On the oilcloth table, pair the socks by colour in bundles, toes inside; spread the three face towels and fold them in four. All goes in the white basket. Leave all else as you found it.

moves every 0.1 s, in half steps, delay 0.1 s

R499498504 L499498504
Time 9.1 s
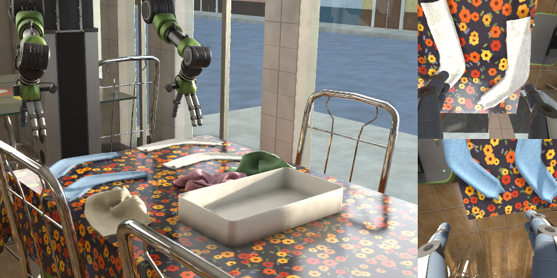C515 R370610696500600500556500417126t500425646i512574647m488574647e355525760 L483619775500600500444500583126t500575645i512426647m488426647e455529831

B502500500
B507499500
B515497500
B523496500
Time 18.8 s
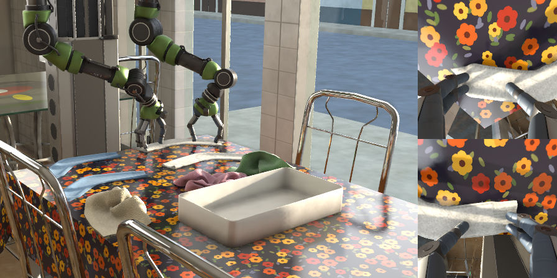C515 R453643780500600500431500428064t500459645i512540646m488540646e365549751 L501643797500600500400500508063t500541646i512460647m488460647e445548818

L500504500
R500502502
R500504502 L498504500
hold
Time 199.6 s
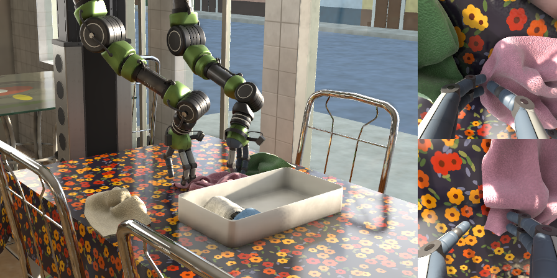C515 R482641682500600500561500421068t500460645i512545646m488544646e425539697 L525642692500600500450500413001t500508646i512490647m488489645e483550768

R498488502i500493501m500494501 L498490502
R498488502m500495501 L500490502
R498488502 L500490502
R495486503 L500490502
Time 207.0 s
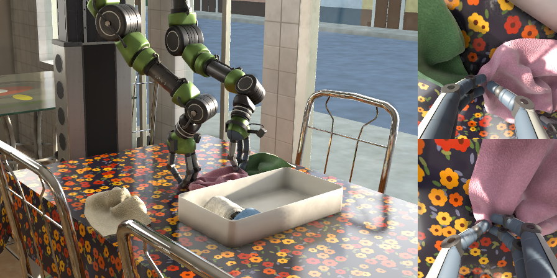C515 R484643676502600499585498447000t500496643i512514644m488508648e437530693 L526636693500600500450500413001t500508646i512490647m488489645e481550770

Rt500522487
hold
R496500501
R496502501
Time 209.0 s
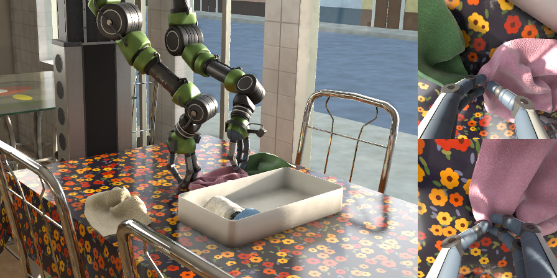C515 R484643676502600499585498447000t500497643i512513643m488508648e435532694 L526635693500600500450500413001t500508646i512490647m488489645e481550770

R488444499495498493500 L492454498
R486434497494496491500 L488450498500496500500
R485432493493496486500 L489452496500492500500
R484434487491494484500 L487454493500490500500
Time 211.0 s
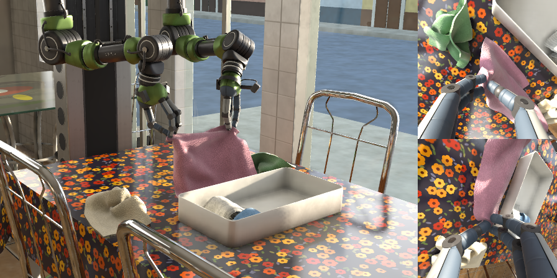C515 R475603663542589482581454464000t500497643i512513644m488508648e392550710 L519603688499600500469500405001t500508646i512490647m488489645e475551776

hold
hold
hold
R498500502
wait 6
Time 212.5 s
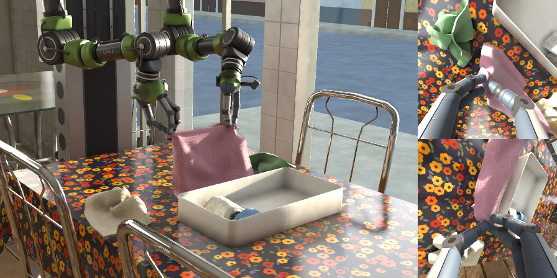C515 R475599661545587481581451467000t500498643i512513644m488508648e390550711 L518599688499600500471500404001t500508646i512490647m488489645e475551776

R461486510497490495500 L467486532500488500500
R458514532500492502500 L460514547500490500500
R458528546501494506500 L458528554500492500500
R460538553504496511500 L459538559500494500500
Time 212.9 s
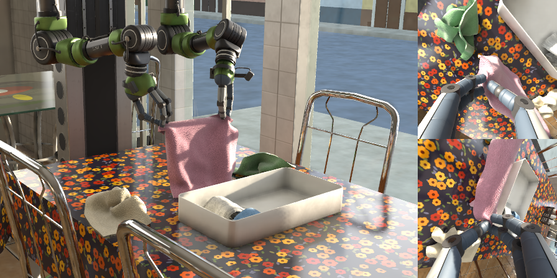C515 R469596661550585483580447473000t500498643i512513644m488508648e384551715 L513595692500600500478500402001t500508646i512490647m488489645e472551782

R462542553507496516500 L461544557500494500500
R463546551507498516500 L464548556500494500500
R465548550505498515500 L465550552500494500500
R465552548503498515500 L465552552500494500500
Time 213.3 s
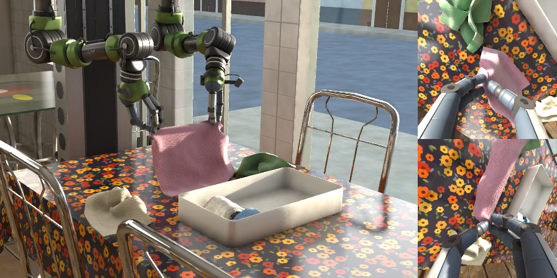C515 R462603670544589486585454473000t500498643i512513644m488508648e379551718 L507603701500600500482500402001t500508646i512490647m488489645e465549793

R465554548503496513500 L465554550
R466554546503496515500 L467556550500496500500
R465556548505498515500 L467556550500496500500
R468556546506498518500 L467556550
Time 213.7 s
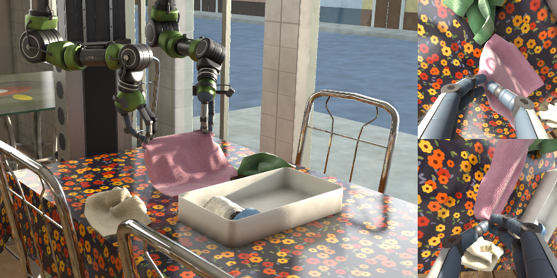C515 R456612679537592489589462474000t500498643i512513644m488508648e375550720 L501612710500600500485500401001t500508646i512490648m488489645e460547802

R470554547506498518500 L467556550
R467552548506496520500 L467554550
R467550550506496520500 L467552550
R465550552506496520500 L465550552
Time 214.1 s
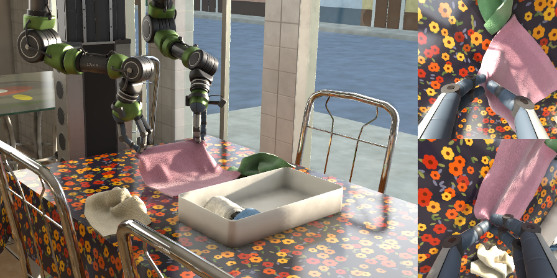C515 R451622687527596492592472474000t500498643i512513644m488508648e374550719 L495622719500600500486500401001t500508646i512490648m488489645e457544809

R465550552506496522500 L464550554
R465550552506496522500 L464550554
R467550550506496520500 L464550554
R470548547506498520500 L467550548
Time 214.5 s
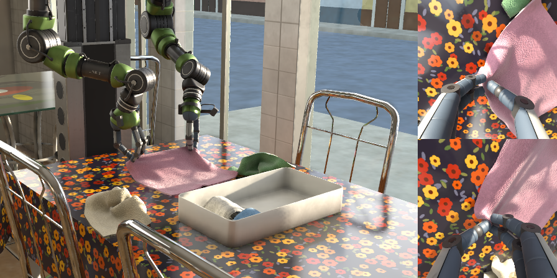C515 R444631696514599496596485476000t500498643i512514644m488508648e374550718 L489631728500600500486500401001t500508646i512490648m488489645e455541815

R473546539506498518500 L473546541
R479538530505500515500 L479540530500498500500
R483530521503500513500 L485530523
R491518512 L491518512
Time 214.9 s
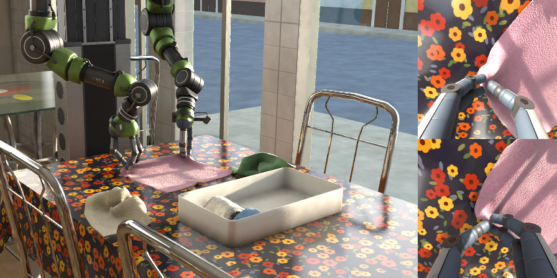C515 R439639704504600499597496477000t500498643i512514644m488508648e377551717 L484639735500600500486500401001t500508646i512490648m488489645e454539819

R495508505501500504500
R498502502
L500500500
hold
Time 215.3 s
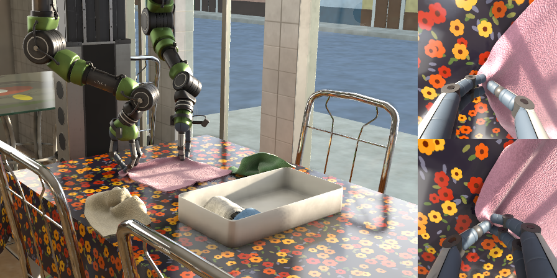C515 R438642705500600500597500476000t500498643i512514644m488508648e378551716 L483642737500600500487500401001t500508646i512490648m488490645e455539820

Ri500489496m500474487 Lt500473484i500524488
R498496500500500498500t500507495i500497499m500487493 L500496500500502498500t500486491i500512493m500506496
R496490499499502496500t500482502i500513502m500512498 L502492502t500512499i500489499m500486501
R494484499499502494500t500467503i500525503m500527499 L502486502500504498500t500531500i500478500m500474502
R494478499500502492500t500466503i500525502m500528499 L501480504500504500500t500533501i500470500m500470502
R496476499498502491500t500473501i500517501m500524500 L500476502500504500500m500480501
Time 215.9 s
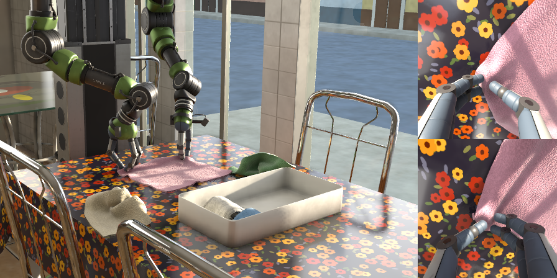C515 R438641705502600500597498476019t500484645i512524646m488517647e376551717 L483641737500600500486500401020t500518645i512482647m488479646e454538820

R496476499498502491500t500487500i500507500 L499474504500504500500i500488499m500491500
R498476500498504491500m500506500 L502474502500508500500t500503500
R498476498498506491500t500499500 L504476501500510500500
R499476496497508493500 L506476499500512500500
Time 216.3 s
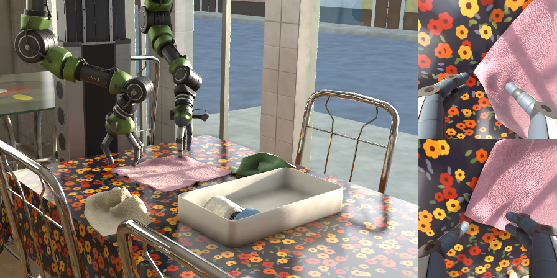C515 R437636705507600498596493475064t500459646i512540647m488539647e371550718 L483636738501600500483500402064t500541646i512460647m488460647e452537822

R501476494497508493500 L506476499500514500500
R502478492499510494500 L507476497502516500500
R504478491499510494500 L509478496502516500500
R507480487498512491500 L509480494502518498500
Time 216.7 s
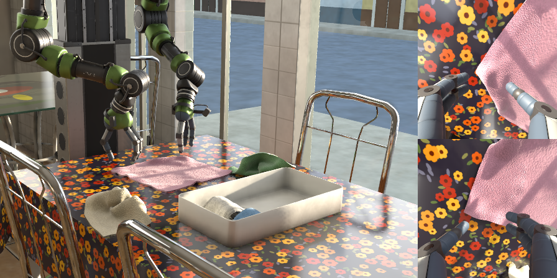C515 R438632704511599497595488470064t500459646i512540647m488540647e368550719 L484632738501600500475500403064t500542646i512460647m488460647e449537820

R507480487496514489500 L509480494502520498500
R507482487496514489500 L509482494504522499500
R507482487498514491500 L510482492504522499500
R509484486499514496500 L512482492504522499500
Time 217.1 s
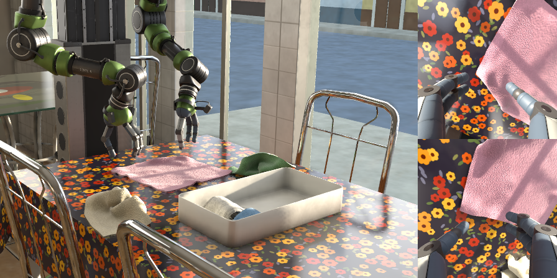C515 R439629702517598494591482463064t500459646i512540647m488540647e365549720 L486629737501600502464502407064t500542646i512460647m488460647e447538818

R510484484499516496500 L510484492502522498500
R510486484498516498500 L510486492502520498500
R509488486498514498500 L510488492502520498500
R508490489498512498500 L508490493502516500500
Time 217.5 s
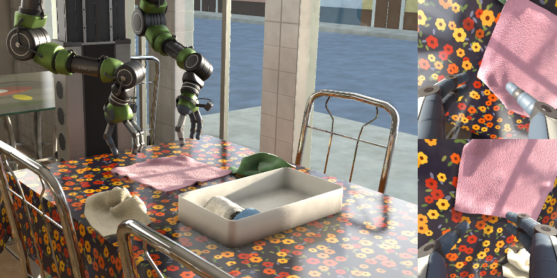C515 R440626699519598492587479455064t500459646i512540647m488540647e365549721 L488626735503600503452504413064t500542646i512460647m488460647e448539815

R506492491498508498500 L505492495502512500500
R503496495 L503496496
hold
L500500500500502500500
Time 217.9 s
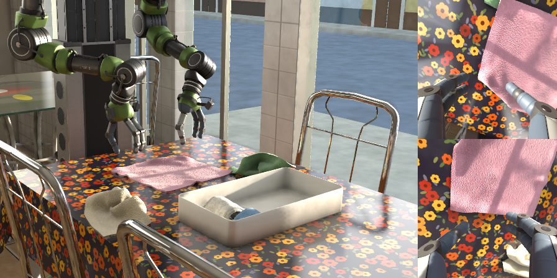C515 R442625697519598490584478450064t500459646i512540647m488540647e366549721 L489625734503600504445505417064t500542646i512460647m488460647e449540813

hold
hold
R502500498500502500500t500504500i500496500m500496500 L505498497500506498500t500496500i500504500m500504500
R507500495t500505500i500490500m500495500 L508496491502514498500t500489500i500510500m500505500
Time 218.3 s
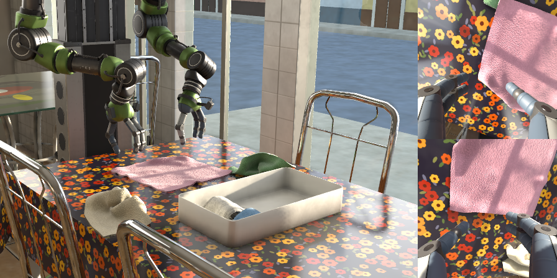C515 R442625697519598490584478450064t500459646i512540647m488540647e366549721 L489625734503600504444505417064t500542646i512460647m488460647e449541813

R514498491500506500500t500505500i500495500m500495500 L515494487505524497500t500494500i500505500m500505500
R521498486500506500500t500505500i500495500m500495500 L518494483505530497500t500495500i500505500m500505500
R524498485500508500500t500505500i500496500m500495500 L523494480505536497500t500497500i500504500m500505500
R524500483500506500500t500503499i500497499m500497499 L523494478505538497500i500502500m500502500
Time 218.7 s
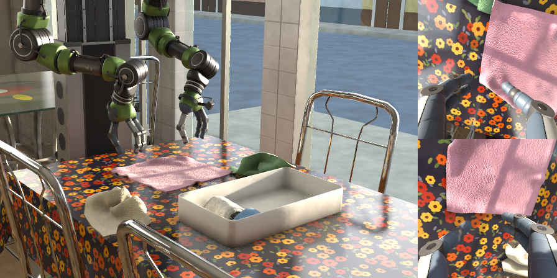C515 R444625695519598489582478447051t500465646i512533647m488534647e369550720 L492624732506600506433508426050t500534646i512467647m488466647e452543808

R522500484498506500500t500511497i500491498m500492498 L523494478503538496500t500490498i500507499m500506499
R522500484498506498500t500504499i500497499m500497499 L521496480503538496500t500497499i500502499m500503499
R524498485498508498500t500508498i500494499m500493499 L520496482503538496500t500501500i500501500m500502500
R524500485500508498500t500496501i500503501m500502501 L521496480503538496500
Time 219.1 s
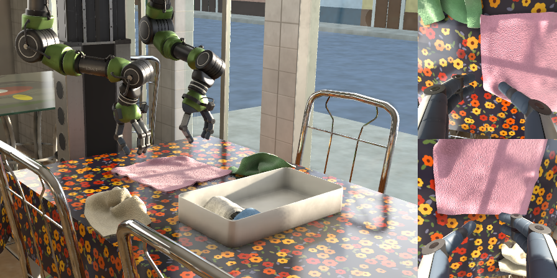C515 R448625692519597488580478445038t500473644i512527645m488528646e372550719 L495623729509599506419511442039t500527645i512472646m488470646e456545804

R524498485500508500500m500502501 L518498481502538498500
R524498485500506500500t500495502 L518498481500538498500
R522500484500506502500 L518498481500538498500
R524500483502506502500 L518498483500538498500
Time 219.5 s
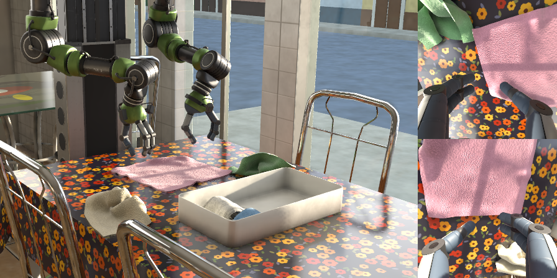C515 R452625690519597487578477441042t500470645i512529646m488529646e377551718 L499623725512599505408513462043t500531645i512470646m488470647e460548798

R522500484500506500500 L518498481500538498500
R522498484498506498500 L516498483500536498500
R522498484498506498500 L516498483500536498500
R522498484500506498500 L516498483500538500500
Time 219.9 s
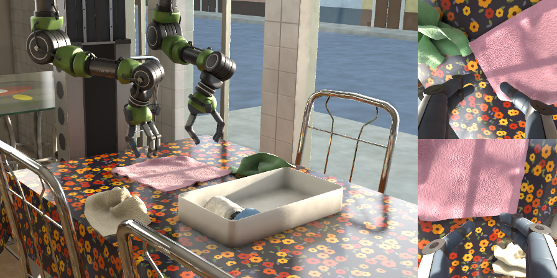C515 R457625687518597487575478438044t500469646i512529646m488529647e382551716 L502623722514599502402514484043t500531645i512470646m488470647e464549793

R524500485502506500500 L516500483500538500500
R524500485504506501500 L515502485502538500500
R524502483504506503500 L515504485502538500500
R524502483504506503500 L515504485502538502500
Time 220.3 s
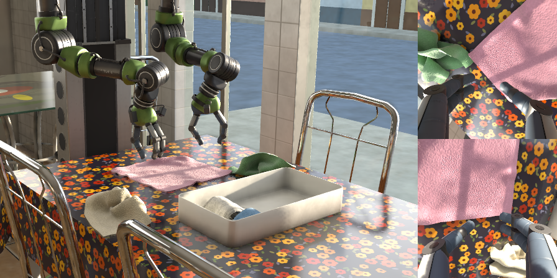C515 R461625684518598487573478435044t500469646i512529646m488529647e386551714 L505623718514599499401514507043t500531645i512470646m488470647e467550788

R524504483502506502500 L513506484500538502500
R524506483503506505500 L513510484499538504500
R526510483505506507500 L513514486500538502500
R526512483506506509500 L513514486498538502500
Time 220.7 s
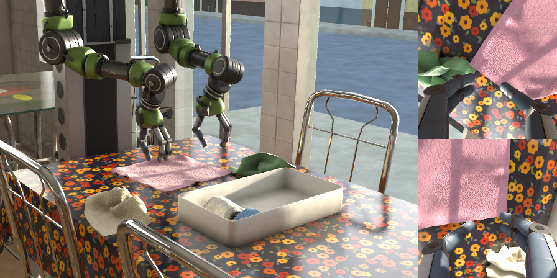C515 R465626680515598488571481432044t500469646i512529646m488529647e393550711 L508624716512599496405513530043t500531645i512470646m488470647e471551783

R524514483507506508500 L511518486496538499500
R522514482507504508500 L511520488496538499500
R520518484508504510500 L511524488498536500500
R519520486508504512500 L509526488498536500500
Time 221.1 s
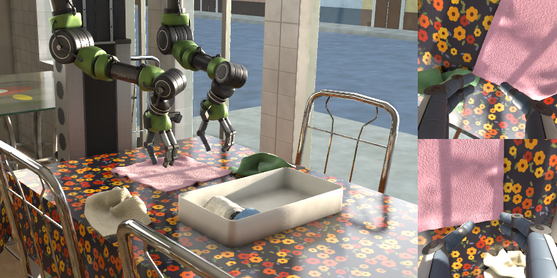C515 R470628677510599492569487429044t500469646i512529646m488529647e402549706 L511627713510599492415513551043t500531645i512470646m488470647e473551779

R515526487510504510500 L509530488502534502500
R513530488509504508500 L506534491505530505500
R508534491509504508500 L506534493509524506500
R505530495 L503532496511518506500
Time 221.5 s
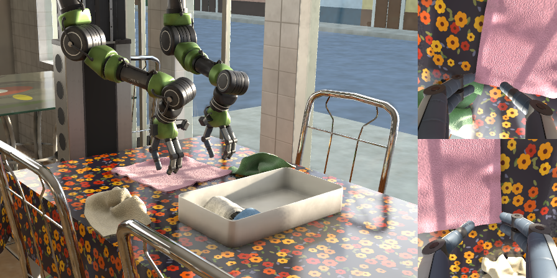C515 R473633675503600497568496427044t500469646i512529646m488529647e411545701 L512633711507599490427511567043t500531645i512470646m488470647e477551774

R502520498504502503500 L500520498509510506500
hold
hold
hold
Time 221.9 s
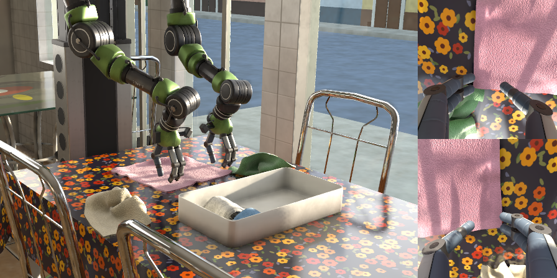C515 R474637674500600500567500426044t500469646i512529646m488529647e417543698 L513637710502600495432505573043t500531645i512470646m488470647e480550768

hold
R498502500 L498502500
R498508500 L498508500502500500500
R498514500500498502500 L498514500
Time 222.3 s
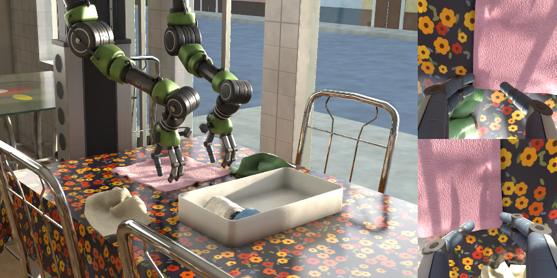C515 R474637674501600500567499426044t500469646i512529646m488529647e417543698 L513637710502600496432505573043t500531645i512470646m488470647e480550768

R498518502 L498518500504500501500
R498518502 L498520500506500501500
R495518503 L498518500505500503500
R496516501 L498516500
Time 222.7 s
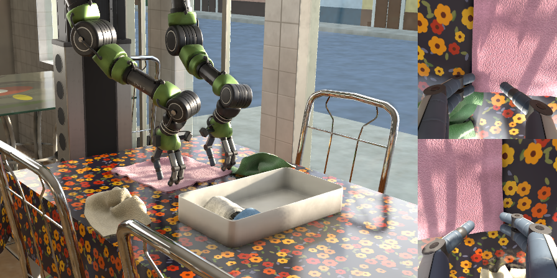C515 R473640674500600500568500427044t500469646i512529646m488529647e419542696 L513640710502600498432503573043t500531645i512470646m488470647e482550766

R498512502 L498512502
L498506502502500500500
hold
R498500502
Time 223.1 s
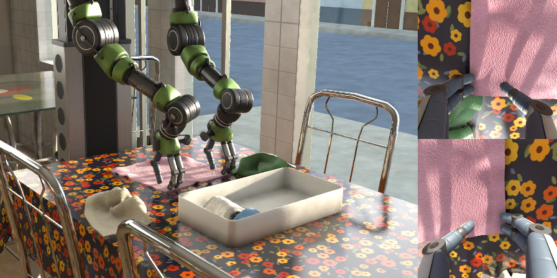C515 R473643674500600500568500427044t500469646i512529646m488529647e421541696 L512643710500600500432501573043t500531645i512470646m488470647e483549764

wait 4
R498500502 L500500500
R498502502 L500502500
L500504502
R498504500 L498504502
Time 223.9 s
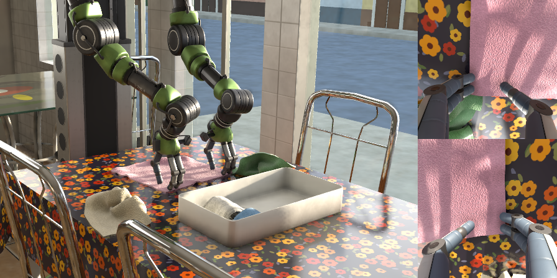C515 R473643674500600500568500427044t500469646i512530646m488529647e421540695 L513643710500600500432500573043t500531645i512470646m488470647e483549763

hold
hold
Li500499500m500499500
Rm500501500
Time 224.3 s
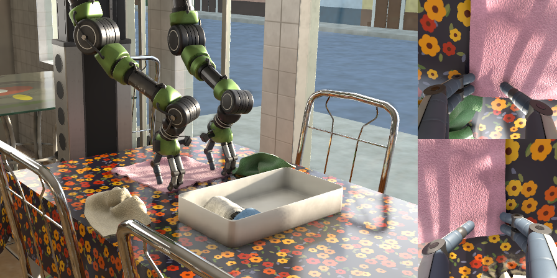C515 R473643674500600500568500427044t500469646i512530646m488529646e422540695 L513643710501600500432500573043t500531645i512470646m488470646e483549763

hold
R498500502t500505499i500496500m500496500 Lt500495500i500504500m500505500
R495502503t500505500 L495502503
R495502505t500505500i500496500m500495500 L495502505t500495500i500504500
R492502507t500504500i500496500m500495500 L492502509t500495500i500504500m500505500
R492502509t500505500i500496500 L492502509t500495500i500504500m500505500
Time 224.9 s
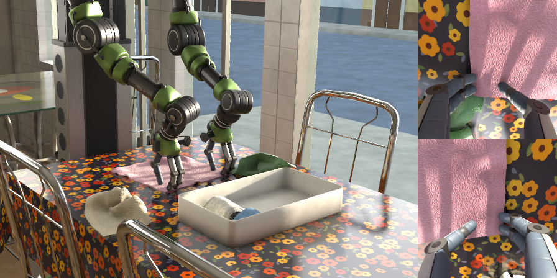C515 R473644674500600500568500427036t500473645i512526646m488526646e421540695 L512643710501600500432500573035t500526645i512474646m488474646e483549763

R492502509t500505500i500496500m500496500 L492502509t500495500i500504500
R492502509t500505500i500496500m500496500 L492504509t500495500i500504500m500505500
R492502507t500504500i500496500m500496500 L492504509t500495500i500504500m500505500
R492502507t500504500i500496500m500496500 L492502509t500495500i500504500
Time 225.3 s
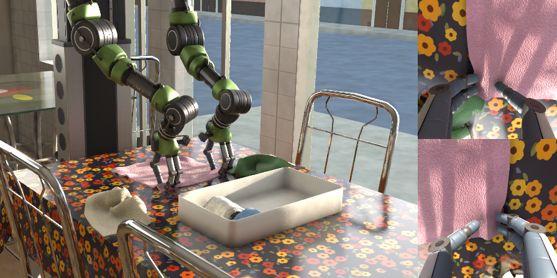C515 R472644675500600500568500427026t500479645i512522646m488521646e420541696 L511644711501600500432500573025t500521645i512478646m488479646e483549764

R492502507t500504500i500496500m500496500 L492502509t500495500i500504500m500505500
R492502507t500504500i500496500m500496500 L492504509t500495500i500504500m500505500
Rt500504500i500496500m500496500 Lt500495500i500504500
R495504503t500504500i500496500m500496500 Lt500495500i500504500m500505500
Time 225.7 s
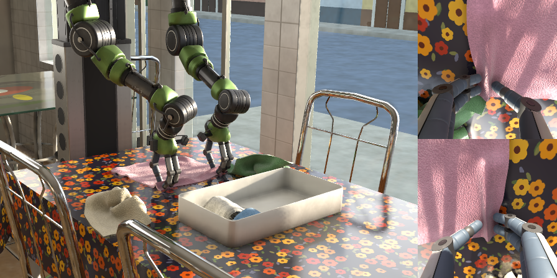C515 R471644676500600500568500427017t500483645i512518646m488517646e418542697 L510644712500600500432500573015t500515645i512482646m488483646e482550765

Rt500504500i500496500m500496500 Lt500495500i500504500
R498502502t500504500i500496500m500496500 Lt500495500i500504500m500504500
Rt500504500i500496500m500496500 Lt500495500i500504500m500505500
Rt500504500i500496500m500496500 Lt500495500i500504500
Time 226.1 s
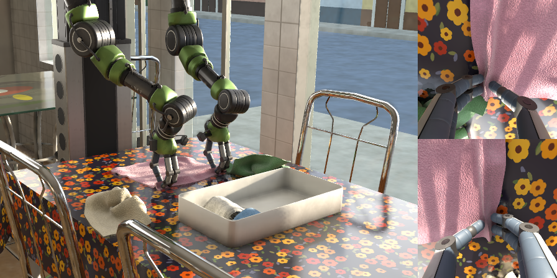C515 R471644676500600500568500427009t500487645i512514646m488513646e418542697 L510644712500600500432500574007t500510646i512486646m488487647e482550766

Rt500504500i500496500m500496500 Lt500499500i500505500m500505500
Rt500504500i500495500m500496500 Li500505500m500506500
Rt500505500i500495500m500495500 Lt500500499i500506499m500506499
Rt500501500i500495500m500495500 L497504504i500506499m500502499
Ri500494500m500494500 Li500507499
Rt500500499i500493499m500493499
